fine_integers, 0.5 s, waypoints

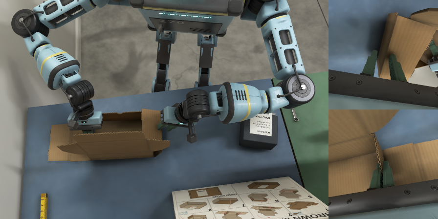R 560 -299 39, 61 10 -78, 17 -99 0, 2. L 482 -31 89, 10 -49 -87, 16 -85 50, 27. Base. Camera 836 39 1098, -38 -7 -92, -13 99 -3
55988,-29853,3879,-29053,-2501,-10132,228,48162,-3111,8863,26079,2416,742,2744,0,0,0

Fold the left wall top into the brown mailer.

55833,-29873,2215,-29170,-2467,-9677,0,49483,-9071,7931,27443,2516,584,5484,-59,-18,7
